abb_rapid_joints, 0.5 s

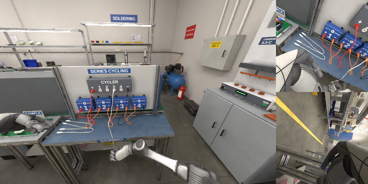R joints 35 18 -59 66 -63 32 20, 586 137 632, 65 60 -47, -68 73 0, 11, tips 17 32 123, 18 70 124, 6 47 80, -11 43 71. L joints 58 120 -68 121 -49 38 -122, 463 344 1030, 6 -81 -58, -76 -41 50, 11, tips 17 -32 122, 18 -70 124, 6 -47 80, -11 -44 71. Torso joints 609. Base. Camera 146 -5 1339, 90 -7 -44, -8 -100 0
T_ROB_R: MoveAbsJ [34.8,17.9,-58.9,66.4,-63.4,32.2,20.4], vmax, fine, tool0;
T_ROB_R: g_MoveTo 10.5;
T_ROB_R: Set_thumb [16.5,31.7,122.6];
T_ROB_R: Set_index [18.2,70.0,124.1];
T_ROB_R: Set_middle [6.5,46.8,80.1];
T_ROB_R: Set_ring [-10.6,43.3,71.2];
T_ROB_L: MoveAbsJ [58.1,119.5,-68.3,121.3,-48.9,37.5,-122.3], vmax, fine, tool0;
T_ROB_L: g_MoveTo 10.7;
T_ROB_L: Set_thumb [16.5,-31.6,122.5];
T_ROB_L: Set_index [18.0,-70.4,123.9];
T_ROB_L: Set_middle [6.3,-46.7,80.2];
T_ROB_L: Set_ring [-10.9,-43.8,71.0];
Set_torso [609.2];
Set_base [0.0,0.0,0.0];

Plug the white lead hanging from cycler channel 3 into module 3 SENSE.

T_ROB_R: MoveAbsJ [35.0,17.8,-59.0,66.4,-63.5,32.0,20.5], vmax, fine, tool0;
T_ROB_R: g_MoveTo 2.0;
T_ROB_R: Set_thumb [17.5,37.7,122.6];
T_ROB_R: Set_index [18.2,64.0,124.1];
T_ROB_R: Set_middle [6.3,46.8,79.5];
T_ROB_R: Set_ring [-10.6,43.4,70.8];
T_ROB_L: g_MoveTo 10.2;
T_ROB_L: Set_thumb [16.3,-31.5,122.5];
T_ROB_L: Set_index [17.6,-69.8,123.7];
T_ROB_L: Set_middle [6.2,-46.6,80.0];
T_ROB_L: Set_ring [-10.9,-43.8,70.4];
